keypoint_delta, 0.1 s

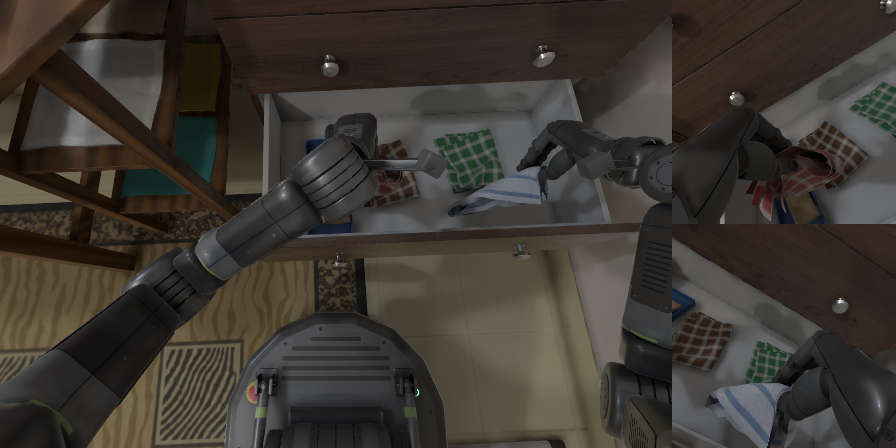R 336 501 241, -20 98 -2, -8 0 100, 2, tips 16 27 124, 21 42 123, 4 44 124, -12 47 122, -28 90 109. L 51 472 242, 21 98 6, -1 6 -100, 0, tips 16 -35 127, 22 -50 125, 4 -49 127, -12 -47 121, -28 -90 109. Base. Head 0 49. Camera 1033, -1 97 26, 100 1 0

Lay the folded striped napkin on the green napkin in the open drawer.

R502512502500500502500500493t500502500i500500500m500499499r500501500l500500500 L500500500t501475492i498510496m501506496r500500500l500500500 B500500500 E500500
